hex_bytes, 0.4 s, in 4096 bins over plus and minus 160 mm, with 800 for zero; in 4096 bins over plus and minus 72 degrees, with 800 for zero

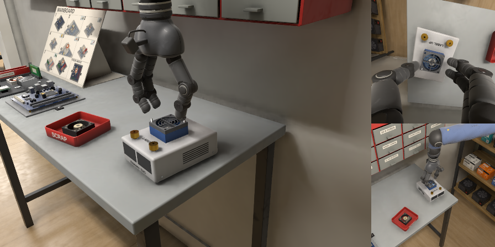R -56 251 616, 1 100 1, -76 0 65, 64, tips 0 -44 176, 15 42 178, -15 42 178. Base. Camera 1140, -2 43 90, 100 5 0

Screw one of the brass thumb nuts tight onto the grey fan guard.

8958A07BF7FE80336093E800800800800800800800800800800800800
